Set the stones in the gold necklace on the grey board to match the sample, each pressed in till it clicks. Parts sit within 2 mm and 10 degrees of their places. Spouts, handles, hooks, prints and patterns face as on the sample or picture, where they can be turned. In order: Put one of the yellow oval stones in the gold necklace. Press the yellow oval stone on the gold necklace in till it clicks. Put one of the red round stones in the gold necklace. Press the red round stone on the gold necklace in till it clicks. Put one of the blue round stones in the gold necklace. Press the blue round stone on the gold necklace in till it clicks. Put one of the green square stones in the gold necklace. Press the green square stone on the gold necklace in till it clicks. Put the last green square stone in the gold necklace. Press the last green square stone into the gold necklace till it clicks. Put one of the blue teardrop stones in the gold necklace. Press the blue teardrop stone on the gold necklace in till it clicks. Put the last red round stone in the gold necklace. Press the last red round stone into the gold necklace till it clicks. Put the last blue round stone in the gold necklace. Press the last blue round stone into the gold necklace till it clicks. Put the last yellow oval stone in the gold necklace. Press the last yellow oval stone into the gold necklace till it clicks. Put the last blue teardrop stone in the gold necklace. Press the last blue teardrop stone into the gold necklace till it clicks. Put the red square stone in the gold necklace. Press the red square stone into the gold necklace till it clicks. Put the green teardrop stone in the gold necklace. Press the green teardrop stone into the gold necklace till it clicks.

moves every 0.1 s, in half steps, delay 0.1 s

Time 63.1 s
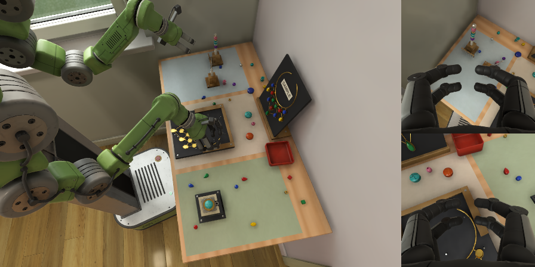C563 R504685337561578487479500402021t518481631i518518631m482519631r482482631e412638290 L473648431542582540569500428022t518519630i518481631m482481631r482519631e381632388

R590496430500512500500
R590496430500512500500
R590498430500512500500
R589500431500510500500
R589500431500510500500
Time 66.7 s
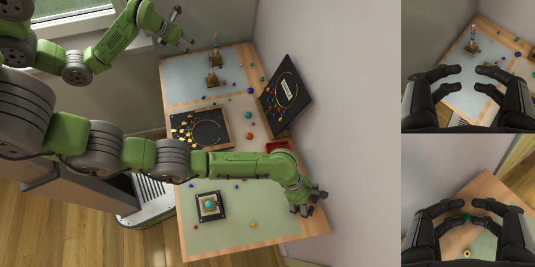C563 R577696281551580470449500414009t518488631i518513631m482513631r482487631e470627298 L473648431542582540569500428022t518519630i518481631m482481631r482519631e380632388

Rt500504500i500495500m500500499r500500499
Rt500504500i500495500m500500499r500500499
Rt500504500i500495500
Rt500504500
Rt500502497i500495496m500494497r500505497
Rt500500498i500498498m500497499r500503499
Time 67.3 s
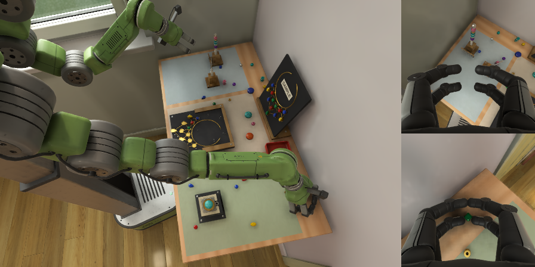C563 R577696281551581470449500414000t518493631i518506630m482513630r482486630e470627298 L473648431542582540569500428022t518519630i518481631m482481631r482519631e380632388

Ri500498498
R497496502
R485486510
R469474518
R446466534
R424468549
R409474559
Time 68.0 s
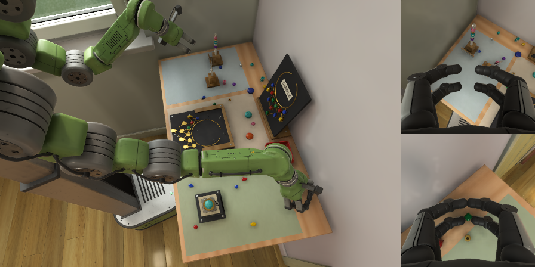C563 R571692285551581470449500414000t518492630i518506630m482513631r482487631e462630300 L474649431542582540569500428022t518519630i518481631m482481631r482519631e380632388

R404478562
R404484562
R404488562
R404490562500492500500
R405490564500484500500
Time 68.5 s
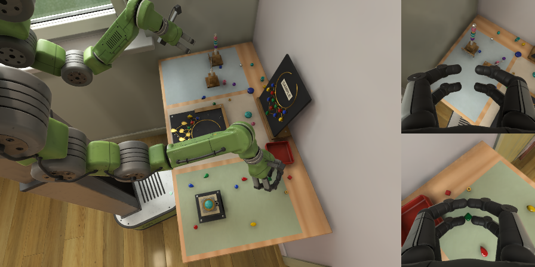C563 R546687301551580470449500414000t518492630i518506630m482513631r482487631e439637302 L473648431542582540569500428022t518519630i518481631m482481631r482519631e381632388

R404492565500476500500
R404492565499468503500
R410494563499464503500
R416496561500462500500
R421500558500460500500
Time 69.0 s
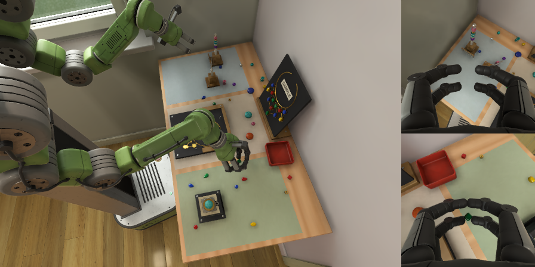C563 R522685318557580482470500404000t518492630i518506630m482513631r482487631e417638296 L473648431542582540569500428022t518519630i518481631m482481631r482519631e381632388

R425500553501458502500
R428500551503458501500
R431500548502460499500
R433500547500460500500
R435502546501458502500
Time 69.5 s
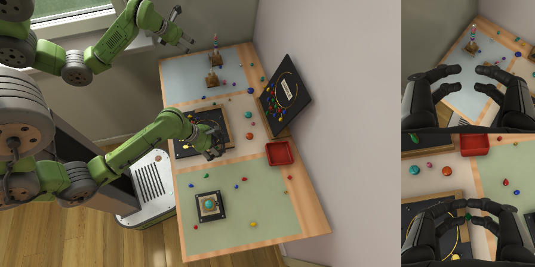C563 R502684333560580503506500400000t518492630i518506630m482513631r482487631e403636286 L473648431542582540569500428022t518519630i518481631m482481631r482519631e381632388

R436504545501458502500
R438504544500460500500
R440504543502460499500
R441506542503460501500
R446508538501464502500
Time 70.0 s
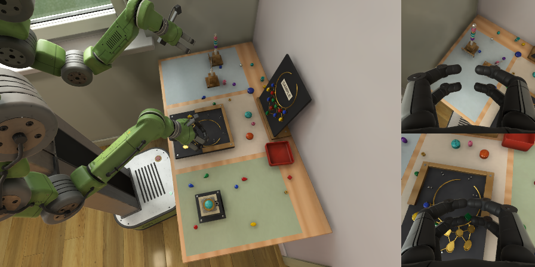C563 R486685345554580524541499409000t518492630i518506630m482513631r482487631e397633276 L473648431542582540569500428022t518519630i518481631m482481631r482519631e381632388

R454510531501468502500
R465512523500478500500e499506484 Le500498500
R477514516502486499500e502508489
R487510509e501508494 Le500498500
hold
